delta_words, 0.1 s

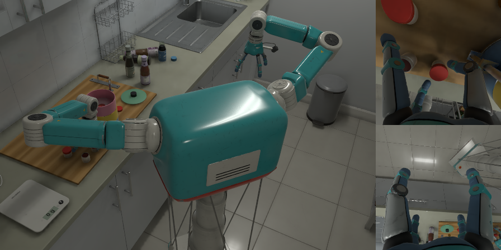R 300 868 1401, 0 100 0, -92 1 -38, 126, tips 0 -73 123, 72 0 123, 0 72 123, -72 0 123. L -381 1113 1150, 0 100 -1, -59 0 81, 49, tips 0 31 123, 92 0 112, 0 -31 123, -96 0 108. Base. Camera 1167, 1 66 75, 100 -2 0

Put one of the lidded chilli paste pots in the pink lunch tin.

R right 0i500500500r500500500 L right 1 down 4 away 1 tipaway 0 close 9t500495500i504500497m500504500r500500500 B500500500
